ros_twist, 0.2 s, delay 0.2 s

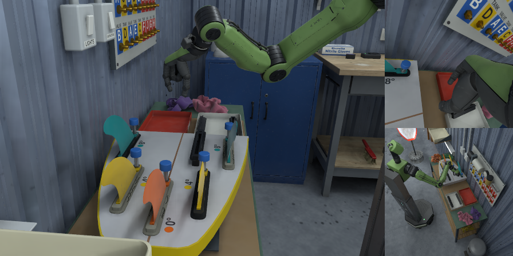R 483 -484 230, -4 -6 -100, 23 -97 5, 26, tips 15 18 125, 15 75 125, 6 43 74, -10 40 66. Base. Camera 978 338 485, -52 -77 -36, -83 55 1

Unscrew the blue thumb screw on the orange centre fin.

twist: {linear: {x: 0.000, y: 0.000, z: 0.000}, angular: {x: 0.00, y: 0.00, z: 0.00}}
gripper: {position: 0.028}
thumb: {thumb_x: 0.000, thumb_y: 0.000, thumb_z: 0.000}
index: {index_x: 0.000, index_y: 0.000, index_z: 0.000}
middle: {middle_x: 0.000, middle_y: 0.000, middle_z: 0.000}
ring: {ring_x: 0.000, ring_y: 0.000, ring_z: 0.000}
cmd_vel: {linear: {x: 0.000, y: 0.000}, angular: {z: 0.12}}
